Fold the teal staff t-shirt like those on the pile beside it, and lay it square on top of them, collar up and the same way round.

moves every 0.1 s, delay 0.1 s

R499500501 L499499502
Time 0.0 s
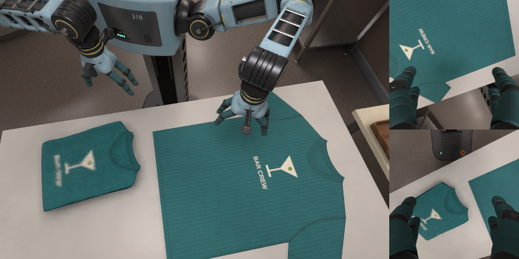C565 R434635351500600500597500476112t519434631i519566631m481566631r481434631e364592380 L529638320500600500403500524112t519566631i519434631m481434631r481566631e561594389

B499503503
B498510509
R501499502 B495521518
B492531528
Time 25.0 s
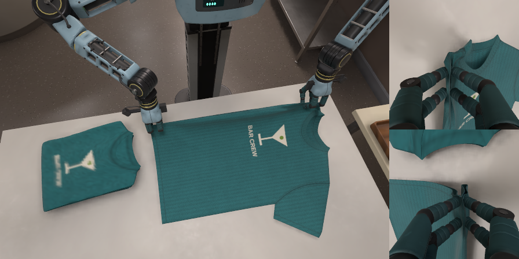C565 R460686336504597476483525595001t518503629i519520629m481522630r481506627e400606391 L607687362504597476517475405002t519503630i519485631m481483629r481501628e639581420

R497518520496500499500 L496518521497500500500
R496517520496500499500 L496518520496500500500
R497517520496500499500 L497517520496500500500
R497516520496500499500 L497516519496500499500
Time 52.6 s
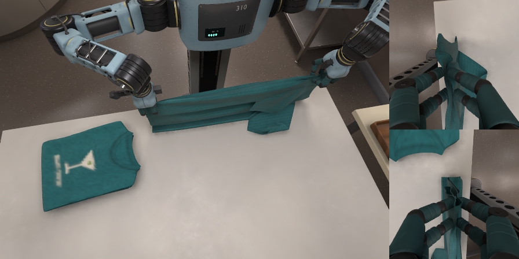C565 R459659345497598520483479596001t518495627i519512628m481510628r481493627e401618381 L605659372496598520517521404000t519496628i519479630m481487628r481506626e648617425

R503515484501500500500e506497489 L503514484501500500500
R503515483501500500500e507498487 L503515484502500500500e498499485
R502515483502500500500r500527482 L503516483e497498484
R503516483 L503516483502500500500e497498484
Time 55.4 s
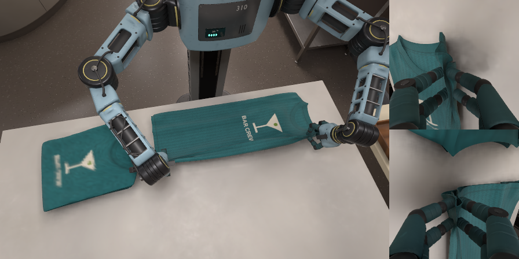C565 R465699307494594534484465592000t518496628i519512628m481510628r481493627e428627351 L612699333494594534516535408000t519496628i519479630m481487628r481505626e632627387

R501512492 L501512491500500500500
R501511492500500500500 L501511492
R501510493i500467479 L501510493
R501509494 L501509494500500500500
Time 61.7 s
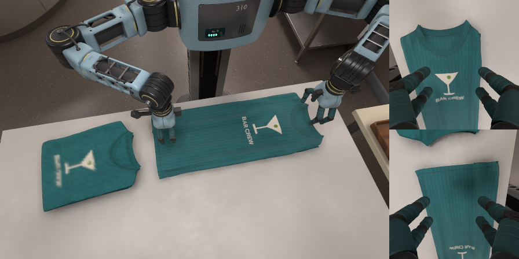C565 R474668330500600500492500600073t519455631i519545631m481545631r481456632e408617369 L598668345500600500508500400074t519545631i519455631m481456631r481545631e643616406

R522506529500517500500 L480506485499517500500e489498477
R523507531500518500500 L479507484499518500500e488496477
R525508532501519499500 L477508483499519500500
R526509532501520499500 L476508483500520500500
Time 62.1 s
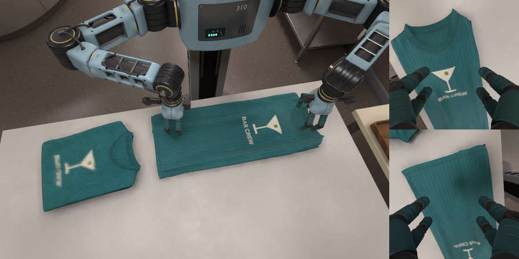C565 R480670337500600499508501600074t519455631i519545631m481545631r481455632e410616367 L593670341500600500492500400075t519545631i519455631m481455631r481545631e640615399

R528509531501521499500 L474509483500521501500
R529510530500522500500 L472510484499522501500
R530511529500523500500 L471511485499523501500
R531511527500524499500 L470511486499524500500
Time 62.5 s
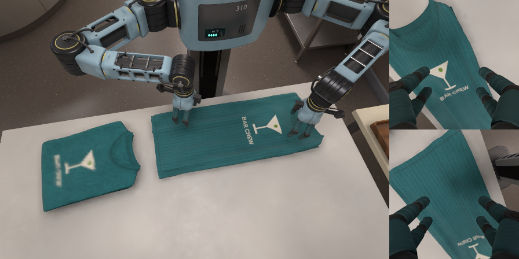C565 R489673348500600500533501594074t519455631i519545631m481545631r481455632e414617362 L584673334500600501468501405075t519545631i519455631m481455631r481545631e635615391

R532512525501524499500e529500476 L469512487499524500500
R533512523501524499500 L467512488499524500500
R533514521501524499500 L467513489499524500500
R533514519500524499500 L467514490499524500500
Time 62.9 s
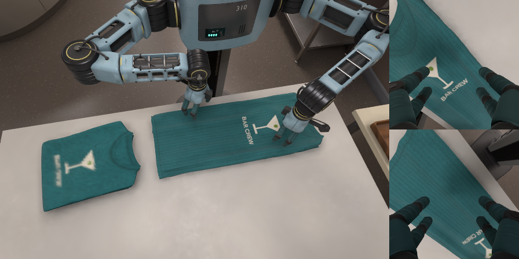C565 R499677356499600500557500582074t519455631i519545631m481545631r481455632e424617354 L574677329500600500444500417075t519545631i519455631m481455631r481545631e628617383

R533515518500523499500 L467515490499523500500
R532515517500523499500 L467516491500523501500
R532516517500522499500 L468515492500522501500
R531516516500522499500 L469515492499522501500
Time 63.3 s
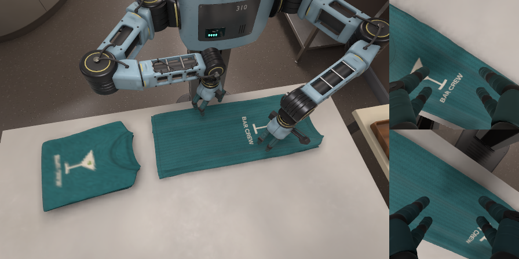C565 R510682362500600500576500565074t519455631i519545631m481545631r481455632e436619347 L563682325500600500424500435075t519545631i519455631m481455631r481545631e620619376

R530516514500521499500 L470516493499521500500
R528516512500520499500e535508492 L471515493499520500500
R526515511500519500500 L472515495499518500500
R525515509500517500500 L473514495499517500500
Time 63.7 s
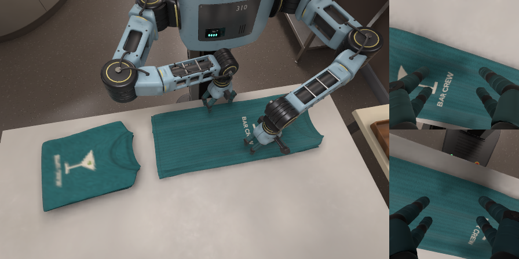C565 R520687366500600500589500545074t519455631i519545631m481545631r481455632e448622343 L554687323500600500411500455075t519545631i519455631m481455631r481545631e612622370

R523513508500516499500 L475514496499516500500
R521513507500515499500 L477513496499515501500
R519511506500513499500 L479512497499513501500
R516510505500512499500 L482509498499512501500
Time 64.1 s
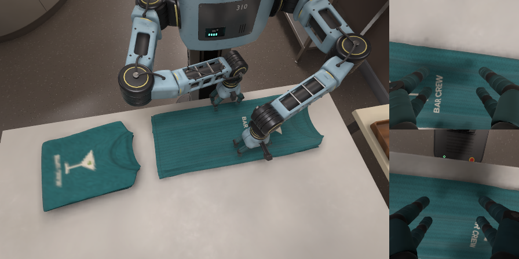C565 R527692369499600500596500528074t519455631i519545631m481545631r481455632e458625342 L545692321500600500404500472075t519545631i519455631m481455631r481545631e605624367

R511507503 L488506499500508500500
L493503500
R502501501
L499500501
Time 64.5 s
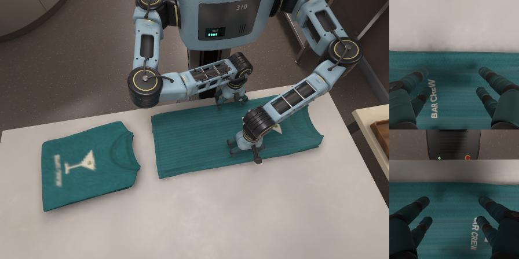C565 R532695370500600500598500518074t519455631i519545631m481545631r481455632e462627342 L541694320500600500402500482075t519545631i519455631m481455631r481545631e601625365

hold
hold
R500504501 L500504501
R500508501 L500508500
R500514501 L500514500
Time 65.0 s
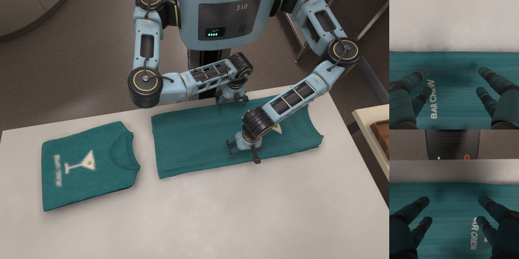C565 R532695370500600500598500518074t519455631i519545631m481545631r481455632e462627342 L541695320500600500402500482075t519545631i519455631m481455631r481545631e601626365

R500517501 L500517500
R500519502 L500519500
R499519502 L500519501
R499518502 L500517500
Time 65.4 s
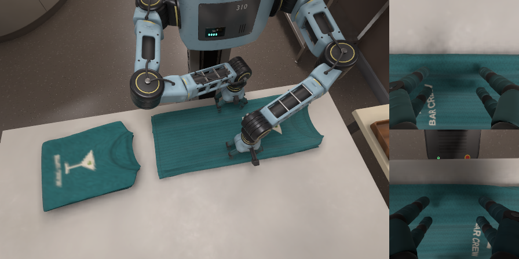C565 R532700370500600501598500518074t519455631i519545631m481545631r481455632e462630342 L541700320500600500402500482075t519545631i519455631m481455631r481545631e600628365

R499516501 L500515501
R500512501 L500512501
R500508501 L500509501
R500507501 L500507501
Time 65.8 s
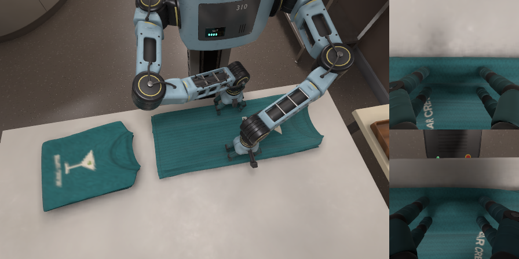C565 R532705370500600501598500518074t519455631i519545631m481545631r481455632e463633342 L541705319500600500402500482075t519545631i519455631m481455631r481545631e599631365

R500507501 L500506501
R500507501 L500506501
R500506501 L500506501
hold
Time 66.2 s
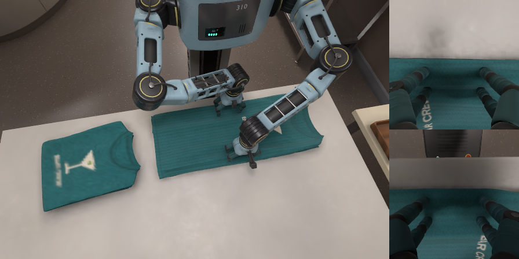C565 R532708370500600500598500518074t519455631i519545631m481545631r481455632e463634343 L541707319500600500402500482075t519545631i519455631m481455631r481545631e598632365

hold
hold
Rt500505500i500496500m500495500r500504500 Lt500495500i500505500m500505500r500495500
hold
Ri500495500r500504500 Lt500495500i500506500m500505500
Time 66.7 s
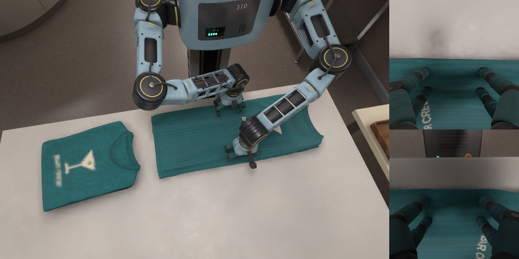C565 R532708370500600500598500518073t519456631i519545631m481544631r481455631e463634343 L541708319500600500402500482073t519544631i519455631m481456631r481545631e598632366

Rt500505500i500495500m500495500r500505500 Lt500495500i500506500m500505500r500495500
Rt500505500i500495500m500495500r500505500 Lt500495500i500506500m500505500r500495500
Rt500505500i500499500m500495500r500501500 Lt500495500m500505500r500495500
Rt500505500i500501500m500495500r500499500 Lt500495500i500506500m500505500r500495500
Rt500505500m500495500 Lt500495500m500505500r500495500
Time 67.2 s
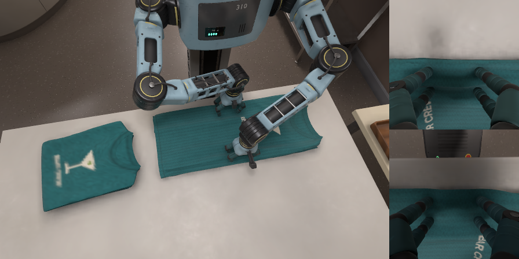C565 R532708370500600500598500518065t519461631i519542631m481540631r481458631e463634343 L541708319500600500402500482062t519538631i519460631m481461631r481540631e598632366

Rt500505500m500495500 Lt500495500i500505500m500505500r500495500
Rt500505500m500499500 Lt500495500i500505500m500500501r500495500
Rt500505500 Lt500495500i500505500m500499500r500495500
Rt500505500m500501500 Lt500495500i500505500r500495500
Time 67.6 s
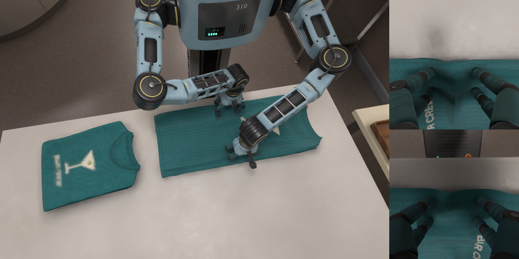C565 R532708370500600500598500518061t519464631i519542631m481539631r481457631e463634343 L541708319500600500402500482054t519534631i519464631m481463631r481536631e598632366

Rt500501500i500499500m500498500r500502500 Lt500495500i500505500r500501500
Rt500511498i500481498m500481498r500519498 Lt500495500i500505500
Rt500522494i500464492m500464491r500536492 Lt500495500i500505500r500502500
Rt500531490i500453484m500454482r500547484 Lt500495500i500499500
Rt500528489i500460482m500461481r500540482 Lt500495500i500499500
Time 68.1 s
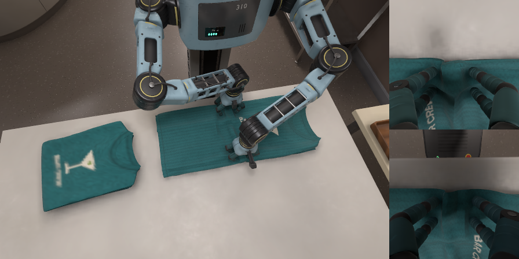C565 R532708370500600500598500518038t519475629i519529630m481526630r481471630e463634343 L541708319500600500402500482046t519529631i519467631m481463631r481535631e598632366

Rt500521492i500473486m500473486r500528486 Lt500495500
Lt500499500i500502500m500502500r500498500
Rm500474486r500528485 Lt500489497i500519497m500519498r500481497
Rt500520491i500474485m500473484r500529484 Lt500479492i500535489m500536490r500465489
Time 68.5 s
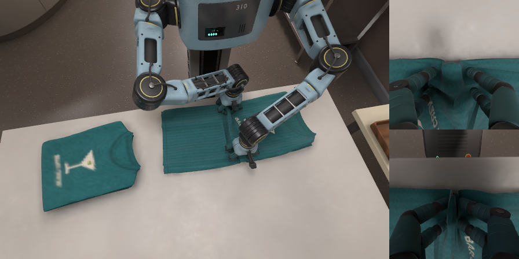C565 R532708370500600500598499518006t519489627i519511626m481510626r481486627e463634343 L541708319500600500402500482042t519525631i519467631m481463631r481534631e598632366

Ri500473485m500472484 Lt500472487i500543480m500545482r500457481
Lt500476489i500535481m500536482r500466482
Rt500520490i500472484m500471483r500530483 Lt500481492i500526485m500525487r500476487
Ri500472483m500471482r500531482
Rt500521490i500471483 Lt500481491i500527485m500525486
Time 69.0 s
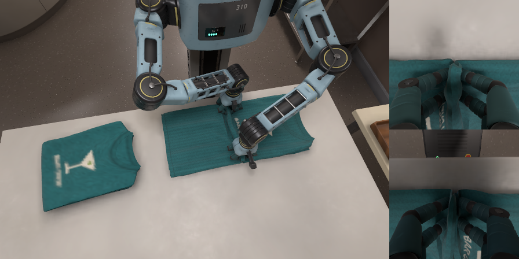C565 R532708370501600500598499518006t519489628i519512627m481510627r481486628e463634343 L541708319500600500402500482004t519509627i519489626m481488627r481509626e598632366

Rt500521489 Lt500480490i500529483m500526484r500475485
Rr500531481 Lm500527484r500474485
Rt500522489i500471482m500470482 Li500530482r500474484
Lt500479489
Rm500470481 Lm500528483
Rt500522488i500470482r500532481 Li500531481
Ri500470481m500469480 Lt500479488r500473483
R500501500 L500500500
R500500500r500532480 L500499500
R500498500 L500497500m500529482
R500496501 L500495501
R500493501 L500492501t500478488
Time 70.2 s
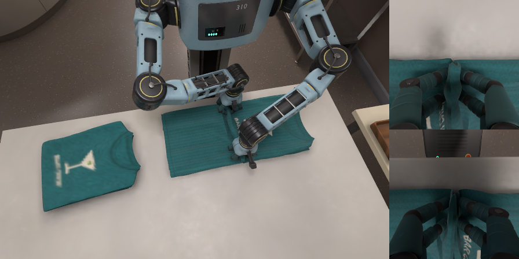C565 R532708370500600500598499518006t519490628i519512628m481510628r481487628e463634343 L541708319500600500402500482004t518508628i519488628m481488627r481508627e598632365

R500490501 L500489501
R500486501 L500486501i500532480
R499484502 L500484501
R499482502e500489498 L500482501t500478487
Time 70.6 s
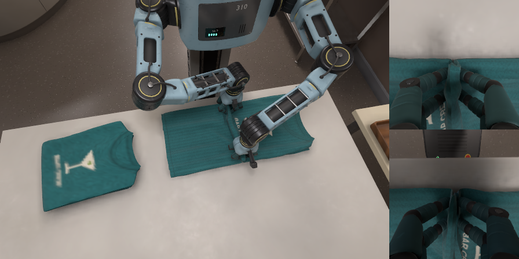C565 R532705370501600500598499518006t519490628i519512628m481510628r481486629e463633342 L541705319500600500402500482004t518508628i519488628m481488628r481508627e599631365

R500480502 L500480501
R500478501 L500477501
R500476501 L500475500
R500475501 L500475500
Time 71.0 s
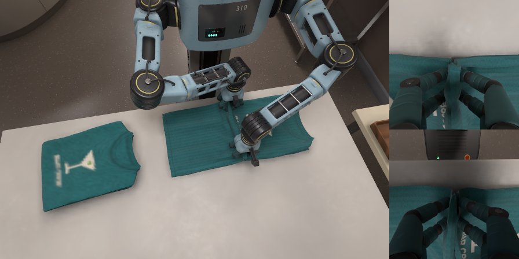C565 R532699370501600500598499518006t519490628i519512628m481510628r481486629e462629342 L541699319500600500402500482004t518508628i519488628m481488628r481508627e600628365

R499475501 L500475500
R500475501 L500475500
R500475501 L500475501
R500475501 L500475501
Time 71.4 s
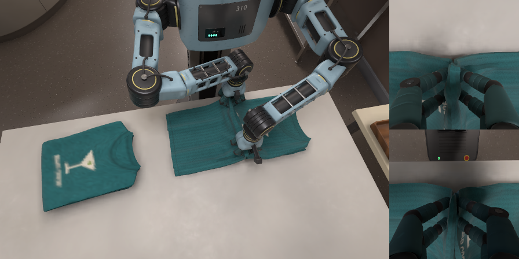C565 R532691370501600500598499518006t519490628i519512628m481510628r481486629e462626341 L541691319500600500402500482004t518508628i519488628m481488628r481508627e601625365

R500475501 L500475501
R499476501 L500474501e500485501
R500476501 L500474501
R500475501 L500475501
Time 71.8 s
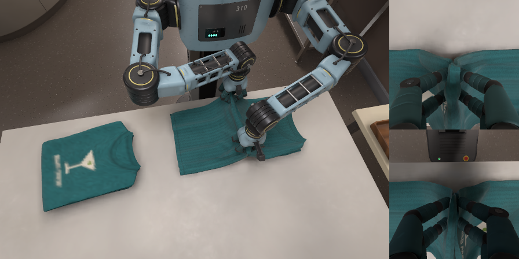C565 R532683370501600500598499518006t519490628i519512628m481510628r481486629e461622341 L541683319500600500402500482004t518508628i519488628m481488628r481508627e601621365

R500475501 L500475502
R500475502 L500475501
R499475501 L500474501
R500475501 L499475501
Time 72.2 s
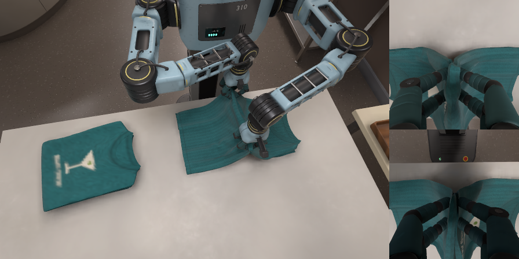C565 R532675370501600500598499518006t519490628i519512628m481510628r481486629e461618341 L541675319500600500402500482004t518508628i519488628m481488628r481508627e602616366

R500475501 L500475501
R500475501 L500475501
R500475501 L500475502
R500475501 L500475502
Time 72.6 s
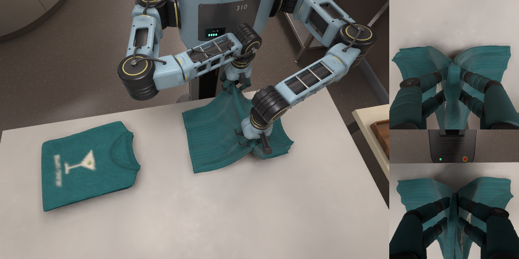C565 R532667370501600500598499518006t519490628i519512628m481510628r481486629e461615342 L541667319500600500402500482004t518508628i519488628m481488628r481508627e601613366

R500475501 L500474501
R500475501 L499474501
R500475501e502485503 L499474501
R500475502 L500475501
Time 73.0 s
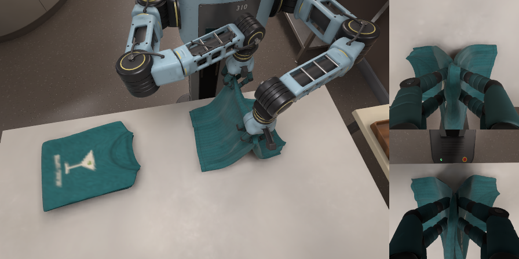C565 R532659370501600500598499518006t519490628i519512628m481510628r481486629e461612342 L541659319500600500402500482004t518508628i519488628m481488628r481508627e601609366

R499475502 L500475501
R500475501 L500474501
R500475501 L500475501
R500475501 L500475502
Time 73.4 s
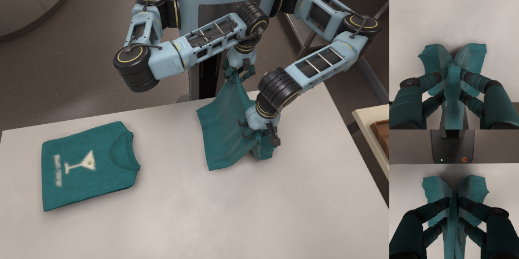C565 R532651370501600500598499518006t519490628i519512628m481510628r481486629e461607343 L541651319500600500402500482004t518508628i519488628m481488628r481508627e600606367

R500475501 L500475502
R500475501 L500475501
R499475501 L500474501
R499475501e500483505 L499475501
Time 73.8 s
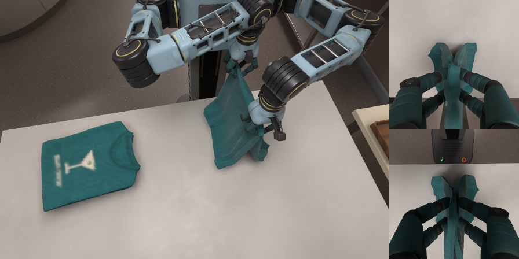C565 R532643370501600501598499518006t519490628i519512628m481510628r481486629e462604344 L541643319500600500402500482004t518508628i519488628m481488628r481508627e599603367

R499475502e498477508 L500475502
R500477502e498477508 L500477502
R500481502 L500480502
R500486501 L500485501
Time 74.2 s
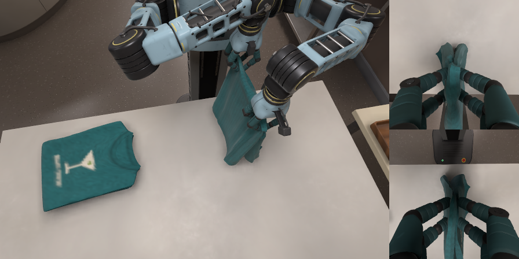C565 R532635370500600500598500518006t519490628i519512628m481510628r481486629e462597346 L541635319500600500402500482004t518508628i519488628m481488628r481509627e597600368

hold
hold
hold
hold
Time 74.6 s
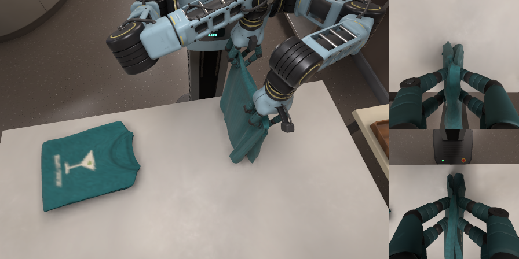C565 R532632370500600501598499518006t519490628i519512628m481510628r481486629e461595346 L541632319500600500402500482004t518508629i519488628m481488628r481509627e596598368

hold
R500497501 L500497502
R500490501e501491500 L500490502e500490500
R500481501e501481500 L499481501e500480500
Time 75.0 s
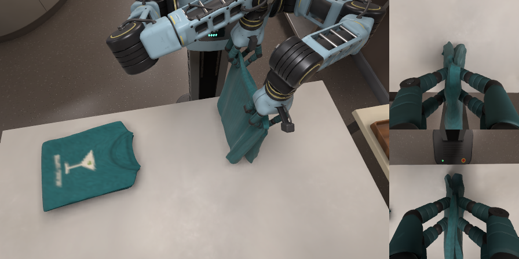C565 R532632370500600500598499518006t519490628i519512628m481510628r481486629e461595346 L541632319500600500402500482004t518508629i519488628m481488628r481509627e596598368

R500472502e501472500 L499471501e499471500
R500466502e501468501 L499466502e498468500
R500464502e501468501 L500464502e498468500
R500466501e501469501 L500466501e499469500
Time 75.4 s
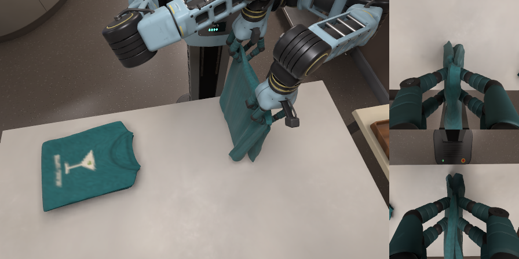C565 R532624370500600500598500518006t519490628i519512628m481510628r481486629e462588346 L541624319500600500402500482004t518508629i519488628m481488628r481509627e596590368

R499473501e500472499 L500473501e501472499
R499483501e500481499 L500483501e501481499
hold
hold
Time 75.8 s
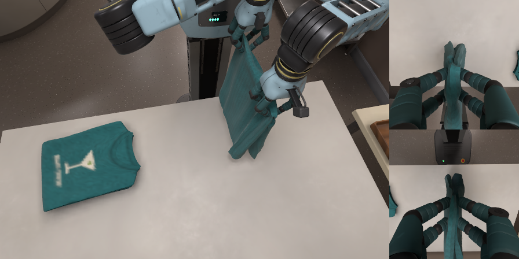C565 R532616370500600500598500518006t519490628i519512628m481510628r481486629e462578346 L541616319500600500402500482004t518508629i519488628m481488628r481509627e596581368

hold
R500499501
hold
hold
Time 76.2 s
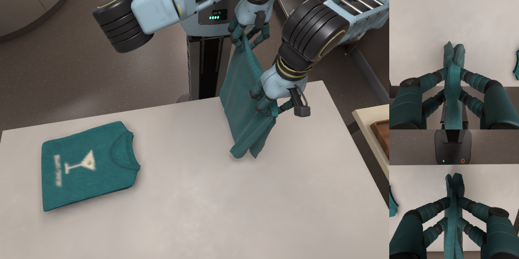C565 R532615370500600500598499518006t519490628i519512628m481510628r481486629e461578346 L541615319500600500402500482004t518508629i519488628m481488628r481509627e596580368

hold
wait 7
B500499500
B500495501
B499487502
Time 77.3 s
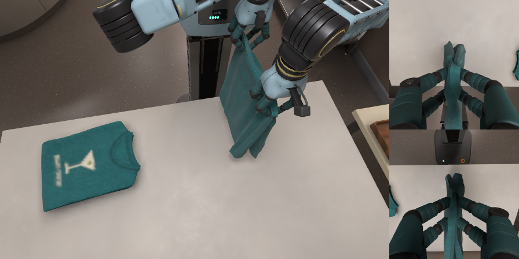C565 R532615370500600500598500518006t519490628i519512628m481510628r481486629e461578346 L541615319500600500402500482004t518508629i519488628m481488628r481509627e596580368

Lr500472482 B499478504
B499470506
B498462507
Lm500530481 B497455508
